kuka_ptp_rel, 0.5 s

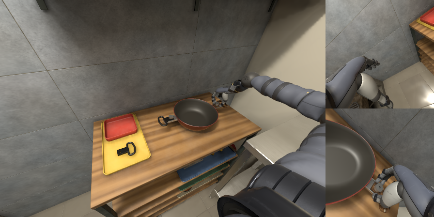R joints -23 93 16 77 107 -50 -21, 494 -614 92, -1 0 -100, 100 8 -1, 29, tips 15 26 124, 24 68 125, 6 70 125, -10 42 57, -22 40 53. L joints -6 70 56 125 84 -107 19, 350 447 257, 0 0 -100, -100 0 0, 96, tips 15 12 123, 21 -106 124, 4 -106 125, -13 -107 122, -28 -104 102. Torso joints 665. Base. Head -27 39. Camera 126 -39 528, 69 -35 -63, -45 -89 0

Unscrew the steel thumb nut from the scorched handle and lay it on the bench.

R: PTP_REL {A1 -0.99, A2 3.02, A3 -1.08, A4 13.15, A5 -38.43, A6 -7.78, A7 71.86}
R: GRIP(31.4)
R: SET_thumb({thumb_x -0.1, thumb_y -1.0, thumb_z -0.1})
R: SET_ring({ring_x 0.1, ring_y -2.3, ring_z 4.5})
R: SET_little({little_x 0.4, little_y -0.8, little_z 4.3})
L: PTP_REL {A1 0.07, A2 0.10, A3 0.08, A4 -0.05, A5 0.12, A6 -0.08, A7 0.03}
SET_torso({t1 -0.8})
